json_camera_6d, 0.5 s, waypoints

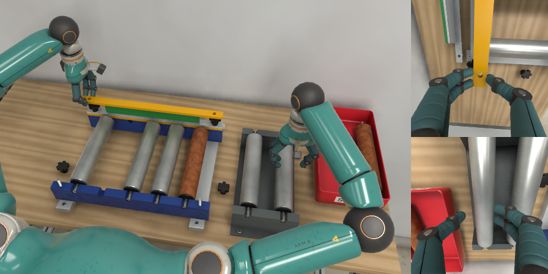R 231 67 1019, 1 66 76, -99 -11 11, 50, tips 0 -34 146, 12 33 146, -12 33 146. L -357 -119 1133, 0 64 77, -16 76 -63, 18, tips 0 19 145, 12 -17 146, -12 -17 146. Base. Camera 920, 1 -67 -74
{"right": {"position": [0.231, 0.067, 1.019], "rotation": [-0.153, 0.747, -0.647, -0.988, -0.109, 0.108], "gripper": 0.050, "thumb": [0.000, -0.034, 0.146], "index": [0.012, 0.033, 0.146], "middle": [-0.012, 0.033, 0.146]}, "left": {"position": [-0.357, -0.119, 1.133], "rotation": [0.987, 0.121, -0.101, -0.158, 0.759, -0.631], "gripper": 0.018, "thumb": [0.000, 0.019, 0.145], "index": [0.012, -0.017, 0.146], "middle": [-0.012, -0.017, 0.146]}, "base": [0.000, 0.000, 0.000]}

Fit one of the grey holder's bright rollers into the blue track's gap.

{"right": {"position": [0.223, 0.068, 1.018], "rotation": [-0.154, 0.745, -0.649, -0.988, -0.118, 0.098], "gripper": 0.050, "thumb": [0.000, -0.034, 0.146], "index": [0.012, 0.032, 0.146], "middle": [-0.012, 0.032, 0.146]}, "left": {"position": [-0.358, -0.119, 1.133], "rotation": [0.987, 0.122, -0.101, -0.158, 0.760, -0.631], "gripper": 0.003, "thumb": [0.000, -0.002, 0.136], "index": [0.012, -0.001, 0.140], "middle": [-0.012, -0.003, 0.141]}, "base": [0.000, 0.000, 0.000]}
